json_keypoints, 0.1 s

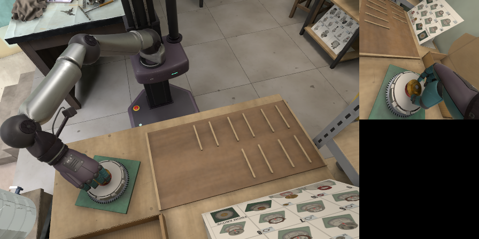R 646 -276 90, 0 0 -100, 70 72 0, 24, tips 15 20 124, 15 74 125, 6 43 74, -10 41 66, -22 39 59. Camera 911 -68 689, -53 11 -84, 29 95 -6
{"arm": {"points": [645.4, -276.4, 210.0, 630.3, -291.7, 89.9, 660.8, -260.5, 90.0], "thumb": [15.0, 19.9, 124.4], "index": [14.9, 73.6, 125.5], "middle": [6.1, 43.3, 74.1], "ring": [-10.1, 40.5, 65.8], "little": [-21.6, 39.4, 59.5]}}

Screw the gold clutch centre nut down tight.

{"arm": {"points": [645.6, -275.9, 209.6, 632.0, -289.9, 89.5, 659.6, -261.6, 89.6], "thumb": [15.0, 24.9, 124.4], "index": [14.9, 68.6, 125.5], "middle": [5.7, 43.3, 74.3], "ring": [-10.1, 40.6, 66.0], "little": [-20.9, 39.7, 58.6]}}
